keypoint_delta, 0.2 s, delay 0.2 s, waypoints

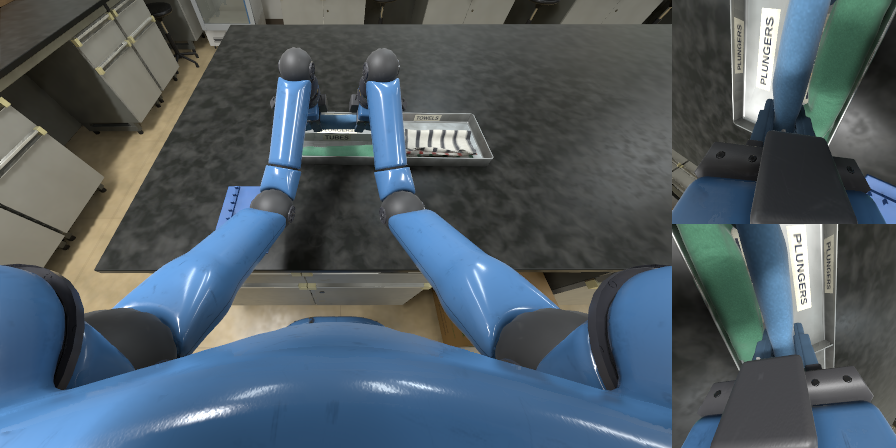R 74 459 638, -11 90 42, 2 -42 91, 29. L -59 458 640, 13 90 42, -1 42 -91, 28. Base. Head 0 60. Camera 1345, 0 87 50, 100 0 0

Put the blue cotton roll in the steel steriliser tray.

R500520535500497505500503495 L500520535500497506500503494 B500500500 E502500
